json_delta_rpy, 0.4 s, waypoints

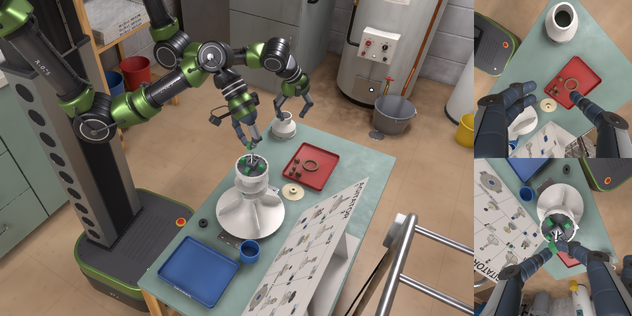R 554 -17 1061, 20 9 -97, -81 58 -11, 50, tips 0 -9 145, 12 12 146, -12 104 128. L 579 279 943, 0 0 -100, 88 48 0, 51, tips 0 34 146, 12 -33 146, -12 -33 146. Base. Camera 814 -680 1722, -29 64 -71, 91 41 0

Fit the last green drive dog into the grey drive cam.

{"right": {"position": {"x": 4.0, "y": 36.6, "z": -41.7}, "rotation": {"roll": 1.3, "pitch": -3.9, "yaw": 3.3}, "grip": 0.28, "thumb": {"thumb_x": 0.0, "thumb_y": 4.9, "thumb_z": -2.1}, "index": {"index_x": 0.0, "index_y": -7.0, "index_z": -2.5}, "middle": {"middle_x": 0.0, "middle_y": -0.1, "middle_z": -0.1}}, "left": {"position": {"x": -0.1, "y": 0.0, "z": 0.0}, "rotation": {"roll": 0.1, "pitch": 0.0, "yaw": 0.0}, "thumb": {"thumb_x": 0.0, "thumb_y": -0.1, "thumb_z": 0.0}, "index": {"index_x": 0.0, "index_y": 0.5, "index_z": -0.1}, "middle": {"middle_x": 0.0, "middle_y": -0.1, "middle_z": -0.1}}, "base": {"forward": 0.2, "left": 0.0, "turn_left": 0.0}}
